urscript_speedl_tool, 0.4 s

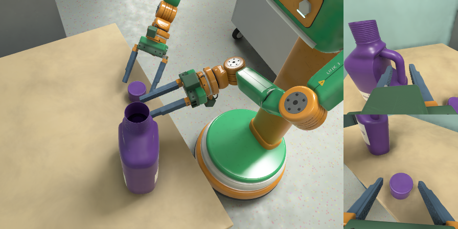R -54 787 580, -33 59 -74, -91 1 41, 80. L -21 650 413, -91 25 -32, -33 0 94, 38. Camera 834, 5 85 52, 100 -6 0

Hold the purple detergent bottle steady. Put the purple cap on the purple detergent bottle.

speedl(in_tool([-0.019, 0.002, 0.058, 0.00, 0.00, 0.00]), a=5) # right
rq_move(0) # right
speedl(in_tool([0.000, 0.000, 0.059, 0.00, 0.00, 0.00]), a=5) # left
rq_move(135) # left
